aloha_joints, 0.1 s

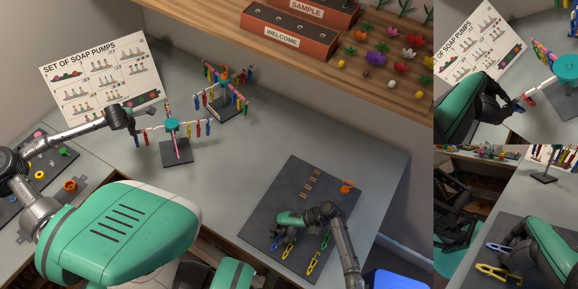R joints 48 77 -50 102 124 -80 -52, 365 -279 23, -48 14 -87, 26 96 0, 4, tips 15 32 124, 16 59 126, 7 44 68, -10 42 60, -21 40 54. L joints 115 72 -91 121 65 -91 83, 511 297 186, 0 -5 -100, -82 -57 3, 0, tips 15 -36 124, 16 -57 126, 6 -45 62, -10 -42 56, -22 -42 51. Torso joints 179. Base. Camera -103 -246 1181, 54 20 -82, 35 -94 0
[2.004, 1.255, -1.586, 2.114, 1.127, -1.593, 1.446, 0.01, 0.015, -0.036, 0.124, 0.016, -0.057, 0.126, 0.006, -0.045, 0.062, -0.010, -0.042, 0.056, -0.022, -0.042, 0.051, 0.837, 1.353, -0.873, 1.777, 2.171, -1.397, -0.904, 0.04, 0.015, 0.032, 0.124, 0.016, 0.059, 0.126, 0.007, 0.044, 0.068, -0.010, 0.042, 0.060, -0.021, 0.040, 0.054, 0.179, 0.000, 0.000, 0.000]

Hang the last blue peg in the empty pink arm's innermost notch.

[2.005, 1.255, -1.586, 2.115, 1.128, -1.593, 1.446, 0.00, 0.015, -0.035, 0.124, 0.016, -0.058, 0.126, 0.006, -0.045, 0.062, -0.010, -0.041, 0.056, -0.021, -0.041, 0.051, 0.837, 1.353, -0.873, 1.777, 2.172, -1.397, -0.906, 0.00, 0.015, 0.038, 0.123, 0.017, 0.053, 0.124, 0.007, 0.044, 0.068, -0.010, 0.042, 0.059, -0.021, 0.040, 0.054, 0.179, 0.000, 0.000, 0.000]
